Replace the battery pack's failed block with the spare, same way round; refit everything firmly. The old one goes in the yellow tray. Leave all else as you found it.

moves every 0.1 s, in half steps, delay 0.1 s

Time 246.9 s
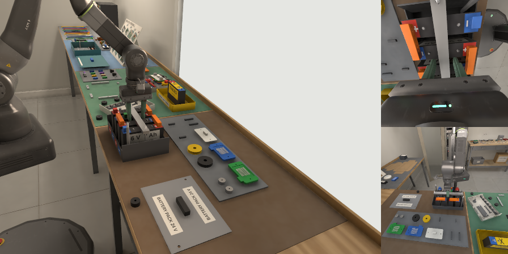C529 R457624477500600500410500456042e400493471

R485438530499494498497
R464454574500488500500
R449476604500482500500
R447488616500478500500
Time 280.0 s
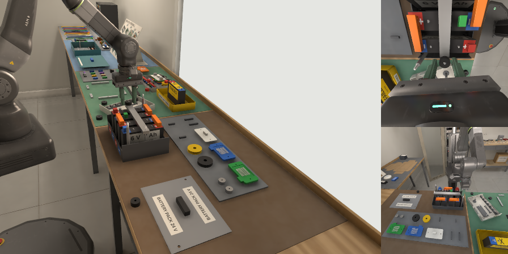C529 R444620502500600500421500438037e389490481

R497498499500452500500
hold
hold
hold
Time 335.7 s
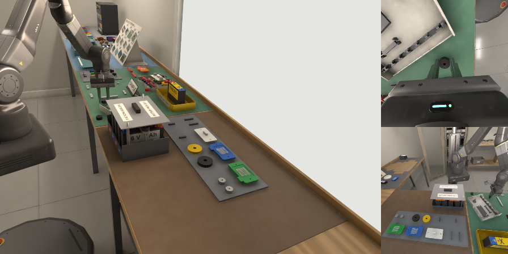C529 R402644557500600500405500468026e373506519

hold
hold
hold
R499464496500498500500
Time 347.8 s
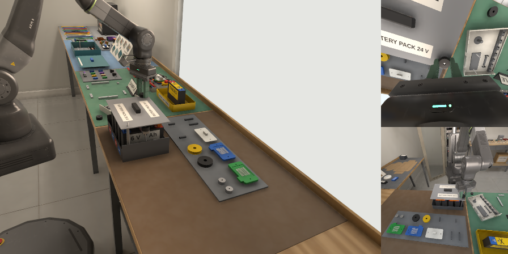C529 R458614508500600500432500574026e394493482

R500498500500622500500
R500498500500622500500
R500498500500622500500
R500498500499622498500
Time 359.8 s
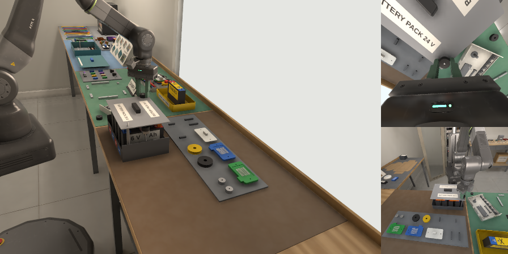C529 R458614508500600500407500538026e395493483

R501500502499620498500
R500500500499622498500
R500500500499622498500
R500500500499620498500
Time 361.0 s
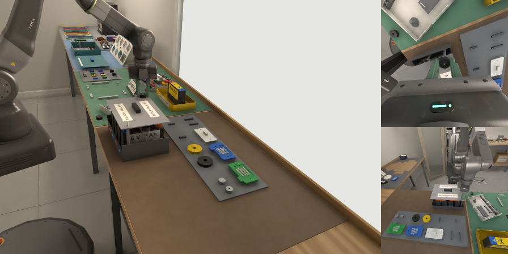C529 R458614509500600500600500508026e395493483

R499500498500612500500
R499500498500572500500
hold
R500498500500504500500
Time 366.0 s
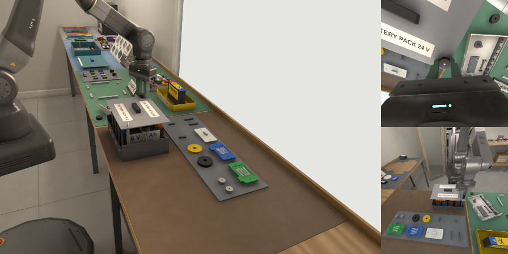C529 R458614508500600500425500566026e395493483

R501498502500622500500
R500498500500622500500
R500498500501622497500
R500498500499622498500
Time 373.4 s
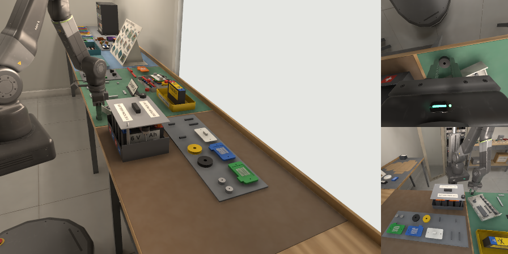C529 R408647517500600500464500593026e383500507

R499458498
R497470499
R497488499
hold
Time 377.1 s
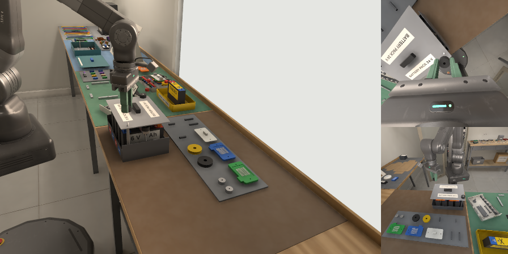C529 R455600444500600500486500401026e383484454

R496548501
R497548503
R496534501
R498524501
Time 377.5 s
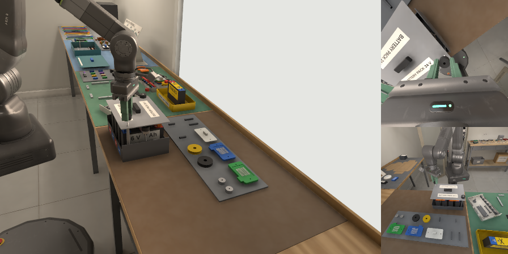C529 R455608445500600500486500401026e388485454

R498520501
R498518501
R498518501
hold
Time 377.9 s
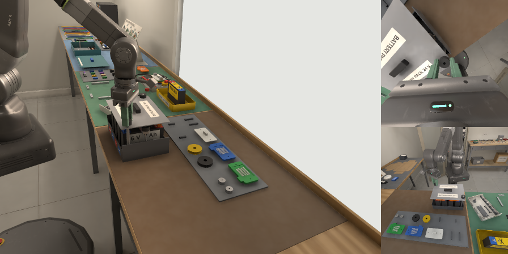C529 R455613445500600500486500401026e392487455

hold
R498502501499550498500
R498502501501598497500
R498502501502618499500
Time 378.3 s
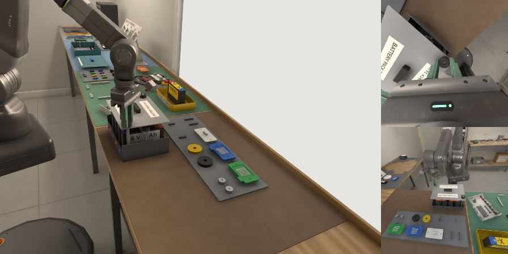C529 R455613445500600500463500407026e393487455

R498502501500622500500
R498502501500622500500
R498502501502622499500
R498502501502622499500
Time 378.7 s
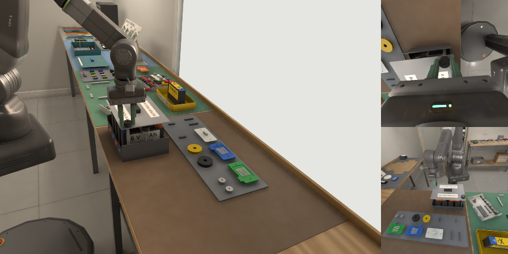C529 R455613445500600500405500469026e393487455

R497502499500622500500
R496502499500622500500
R496502499500622500500
R496502499500622500500
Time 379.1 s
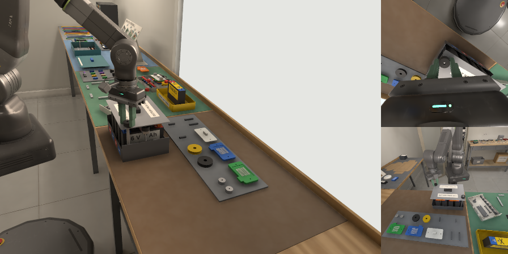C529 R455613445500600500416500555026e393487455

R496502499500622500500
R496502499500622500500
R496502499500622500500
R494502502500622500500
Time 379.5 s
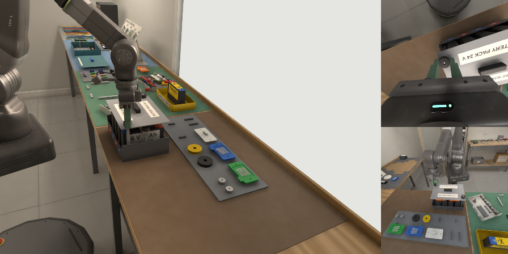C529 R455613445500600500490500599026e393487455

R494502502500622500500
R494502502500622500500
R494502502500622500500
R494502502500622500500
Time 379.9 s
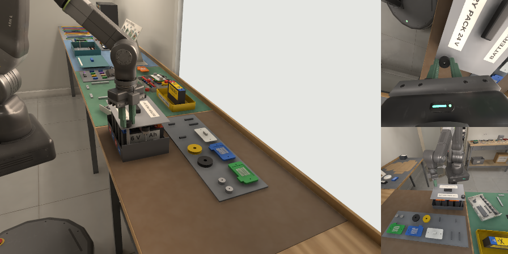C529 R455614444500600500571500571026e393487455

R494502502500622500500
R497502503500622500500
R497502503500622500500
R497502503500622500500
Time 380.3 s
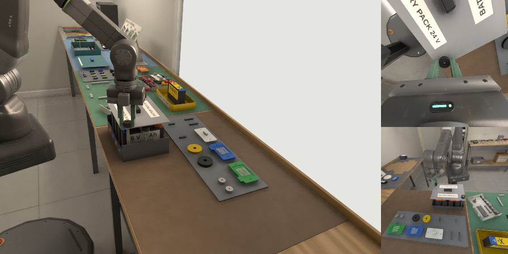C529 R455614444500600500599500490026e393487455

R497502503500622500500
R497502503502622499500
R497502503502614499500
R499502503500574500500
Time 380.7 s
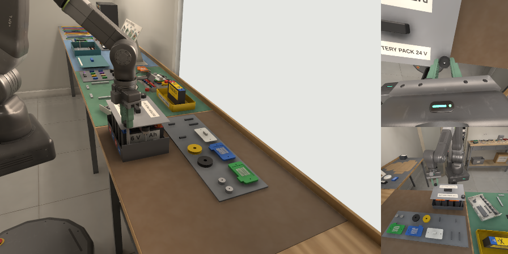C529 R455614444500600500555500417026e393487455

hold
hold
hold
R499502503500502500510
hold
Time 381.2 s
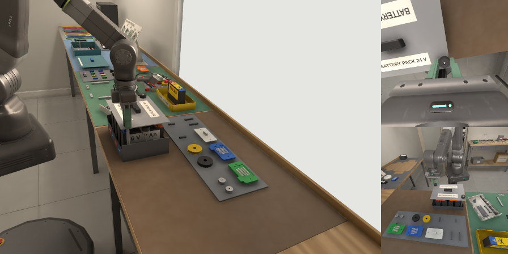C529 R455614444500600500536500407026e393487455

hold
hold
hold
hold
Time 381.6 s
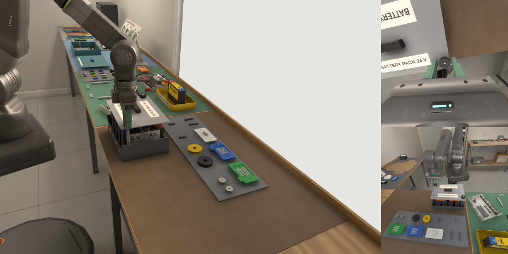C529 R455614445500600500535500406036e393487455

R498498501500472500500
R498498501500426500500
R498498501500392500500
R498498501500382500500
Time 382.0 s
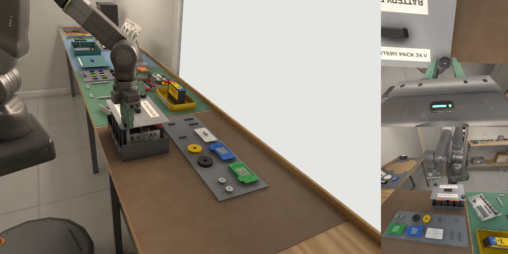C529 R455614445500600500565500424036e393487455

R498498501500380500500
R498500501500380500500
R498500501500380500500
R497498499500380500500
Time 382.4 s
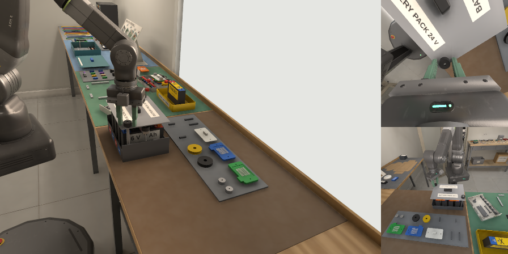C529 R455614445500600500600500503036e393487455

R497498499500380500500
R498498501500380500500
R498498501500380500500
R498498501500380500500
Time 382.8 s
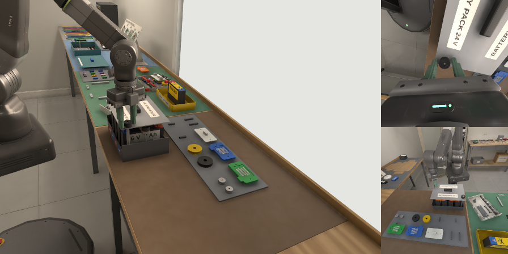C529 R455614445500600500561500579036e393487455

R498498501500378500500
R498500501500378500500
R498500501500380500500
R498498501499380498500
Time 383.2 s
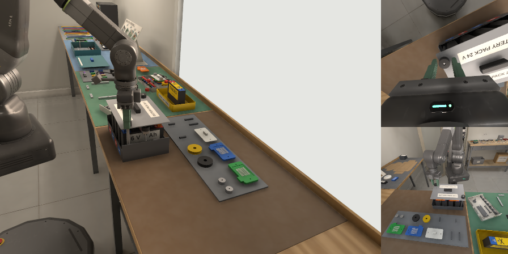C529 R455614445500600500476500597036e393487455

R498498501499380498500
R496498501498380501500
R498498501498380501500
R498498501500380500500
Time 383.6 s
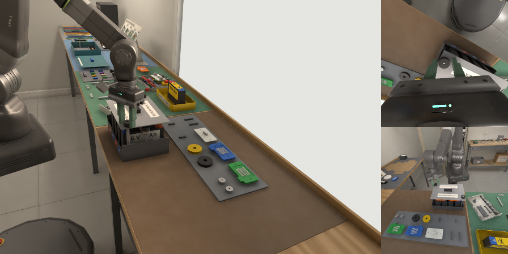C529 R455614445500600500410500543036e393487455

R498500501500380500500
R498500501500380500500
R498498501500380500500
R497498499500380500500
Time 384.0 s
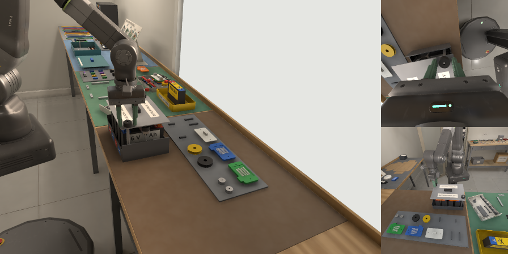C529 R455614445500600500410500457036e393487455

R497498499499406498463
R498498501499452498500
hold
hold
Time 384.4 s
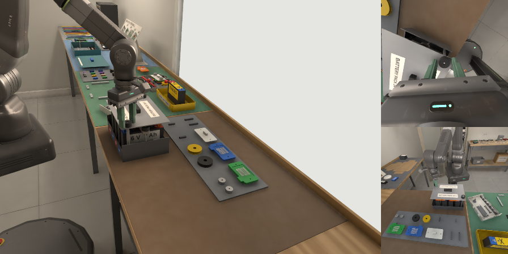C529 R455613445500600500445500416036e392487455

R498500501
hold
R498500501500528500500
R498500501500574500500
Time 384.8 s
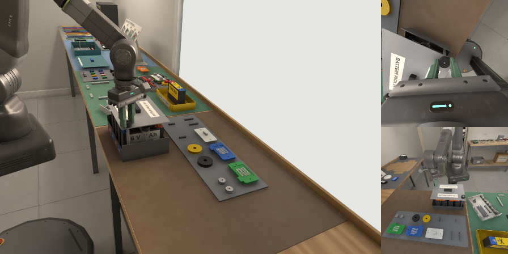C529 R455613445500600500443500418026e392487455

R498500501500608500500
R498500501502618499500
R498500501502620499500
R498500501500620500500
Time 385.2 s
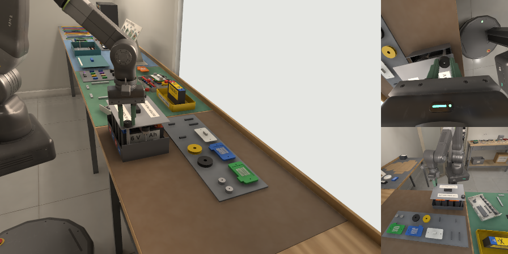C529 R455614445500600500402500481026e393487455

R496500501500620500500
R496500501502620499500
R496500499502622499500
R496500499500622500500
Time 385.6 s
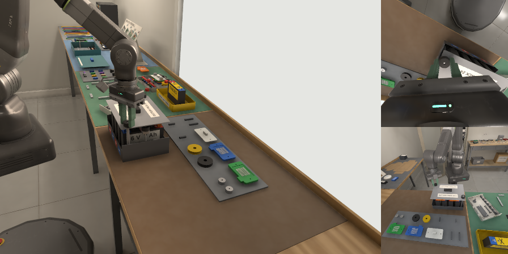C529 R455614445500600500423500564026e393487455

R496500501500620500500
R496500501500620500500
R496500501500620500500
R496500501502620499500
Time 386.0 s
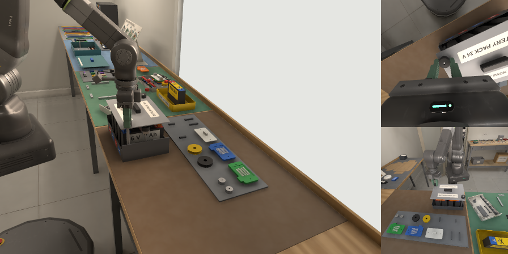C529 R455614445500600500501500600026e393487455

R496500501502620499500
R496500501502622499500
R496500501502622499500
R496500501502620499500
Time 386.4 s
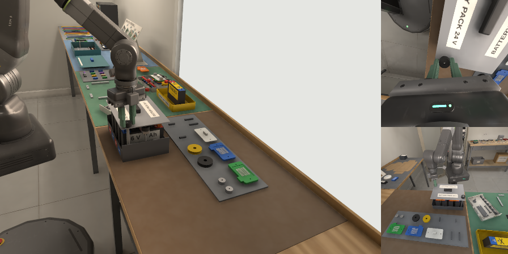C529 R455614444500600500579500562026e393487455

R497500503501620497500
R497500503499620498500
R497500503500620500500
R497500503501620497500
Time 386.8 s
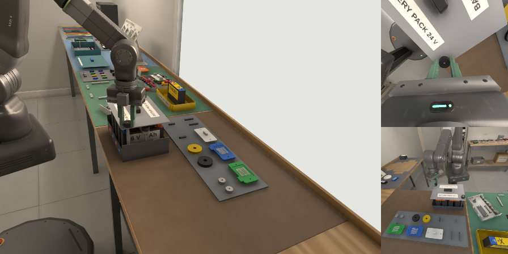C529 R455614444500600500598500478026e393487455

R497500503499622498500
R497500503500622500500
R499500503500594500500
R499500503500546500500
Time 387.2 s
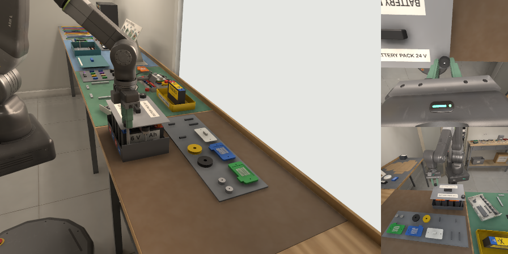C529 R455614444500600500546500411026e393487455

hold
hold
R499500503499500498511
hold
hold
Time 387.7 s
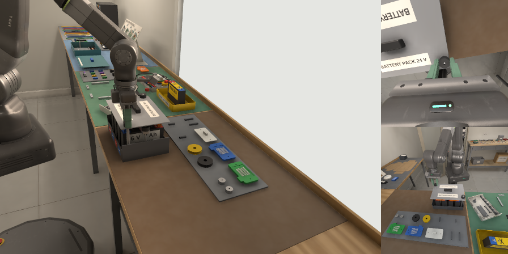C529 R455614445500600500535500406026e393487455

hold
R498498501500490500500
R497498499500450500500
R498498501500406500500
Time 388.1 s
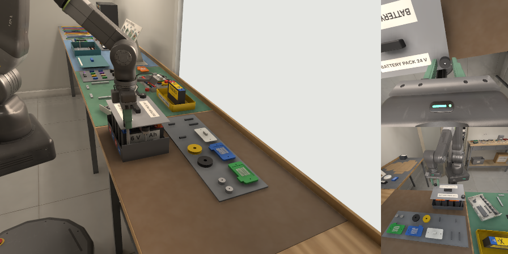C529 R455614445500600500538500407037e393487455

R498500501500384500500
R498500501500380500500
R498498501500380500500
R498498501499380498500
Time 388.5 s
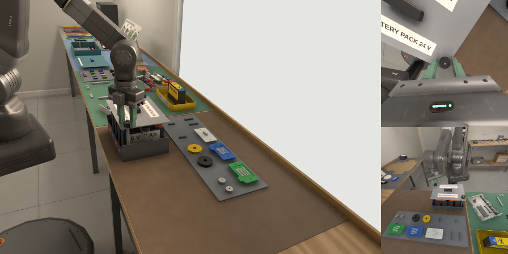C529 R455614445500600500592500460037e393487455

R498498501499380498500
R498500501500380500500
R498500501500380500500
R498500501500380500500
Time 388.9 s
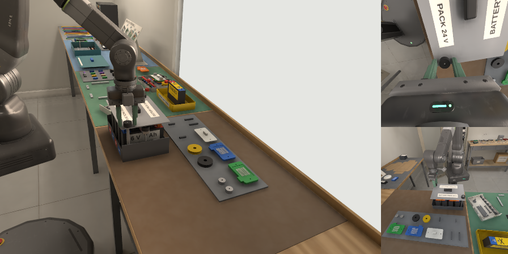C529 R455614445500600500589500546037e393487455

R497498499498380501500
R498498501498380501500
R498498501500380500500
R498498501500378500500
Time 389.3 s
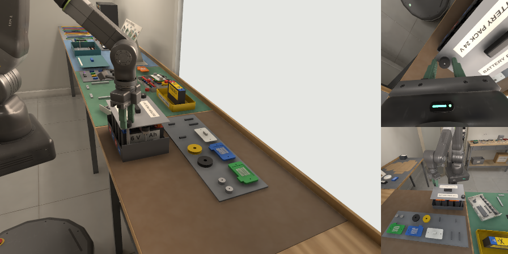C529 R455614445500600500521500598037e393487455

R498498501500378500500
R498500501500380500500
R498500501500380500500
R498498501499380498500
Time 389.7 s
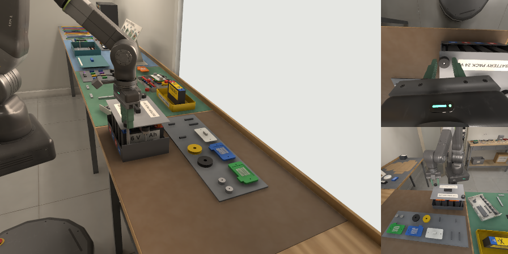C529 R455614445500600500437500578037e393487455

R498498501499380498500
R496498501500380500500
R498500501500380500500
R498500501500380500500
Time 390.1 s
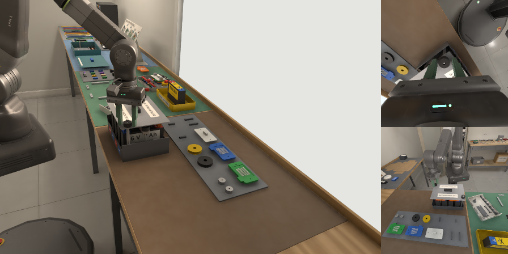C529 R455614445500600500400500500037e393487455

R497500499499380498500
R498498501499388498463
R498498501500428500500
hold
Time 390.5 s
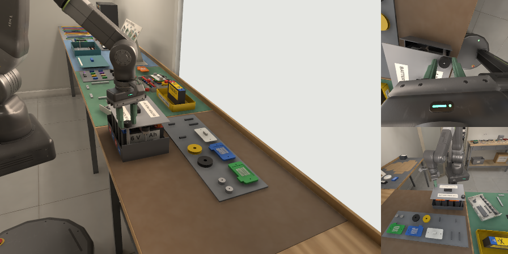C529 R455614445500600500435500424037e393487455

R498500501500496500500
hold
hold
R498498501500508500500
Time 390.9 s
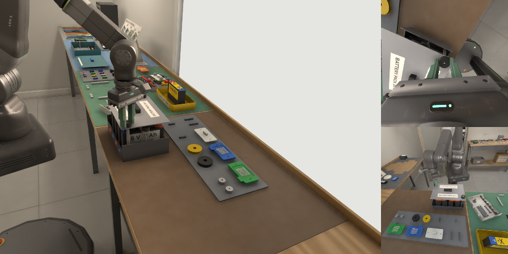C529 R455614445500600500445500416026e393487455

R498498501500550500500
R498500501500594500500
R498500501500616500500
R498498501500620500500
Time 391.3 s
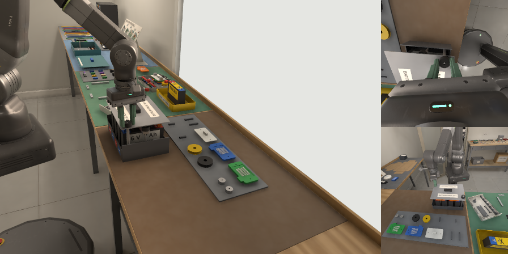C529 R455614445500600500414500450026e393487455

R497500499500620500500
R497500499500620500500
R497500499500622500500
R496500499500622500500
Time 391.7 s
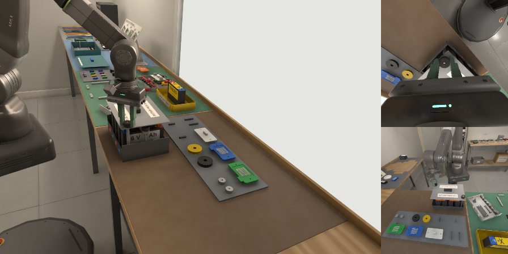C529 R455614445500600500406500535026e393487455

R496500499500620500500
R496500499500620500500
R496500499500620500500
R496500499500620500500
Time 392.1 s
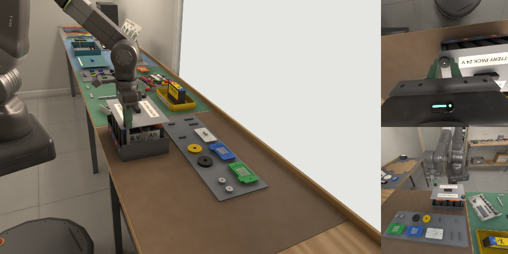C529 R455614445500600500469500595026e393487455

R494500502500620500500
R494500502500622500500
R494500502500622500500
R494500502500620500500
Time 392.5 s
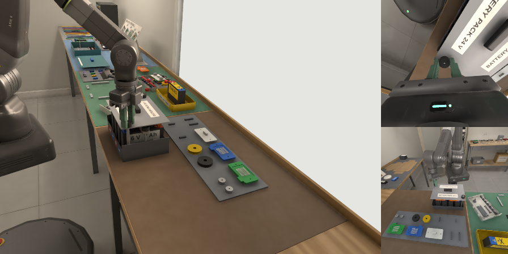C529 R455614444500600500554500584026e393487455

R494500502500620500500
R496500501500620500500
R497500503500620500500
R497500503500620500500
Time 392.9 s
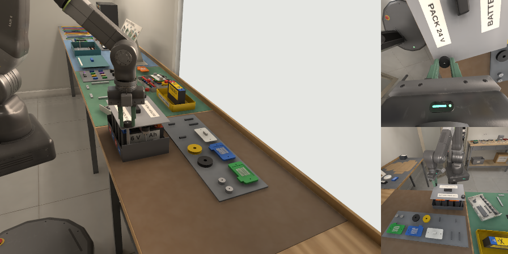C529 R455614444500600500599500511026e393487455

R497500503500622500500
R497500503500622500500
R497500503500620500500
R499498503502612499500
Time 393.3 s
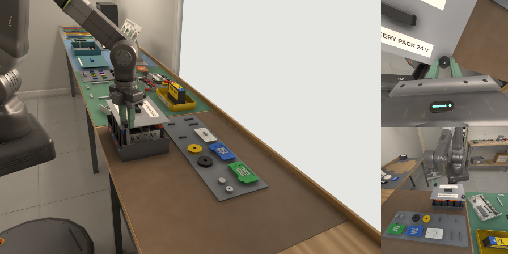C529 R455614444500600500571500430026e393487455

R499498503502572499500
hold
hold
hold
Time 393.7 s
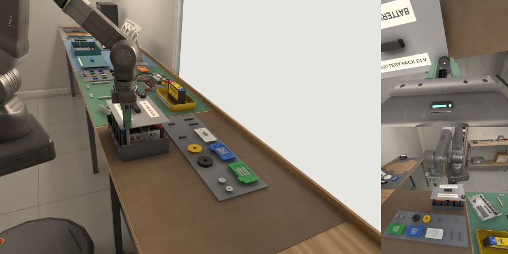C529 R455614444500600500536500407026e393487455

R499498503500500500511
hold
hold
hold
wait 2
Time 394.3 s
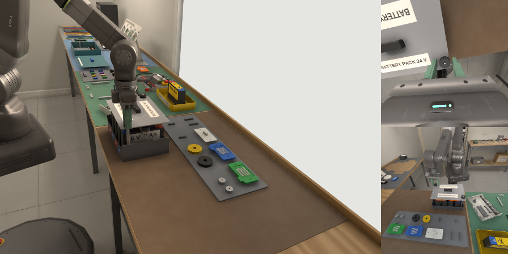C529 R455614445500600500535500406037e393487455

R498500501500474500500
R498500501500426500500
R498500501500392500500
R497498499500382500500
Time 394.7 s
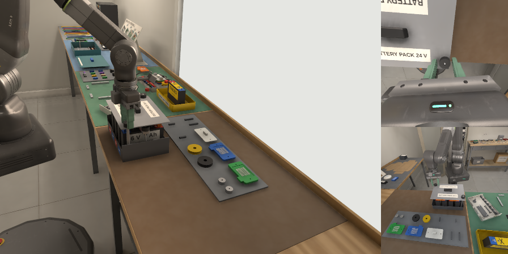C529 R455614445500600500566500424037e393487455

R497498499500380500500
R498498501500380500500
R498500501500380500500
R498500501500380500500
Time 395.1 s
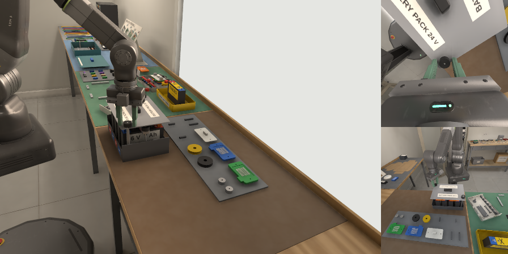C529 R455614445500600500600500503037e393487455

R498498501500380500500
R498498501500378500500
R498498501500378500500
R498500501500380500500
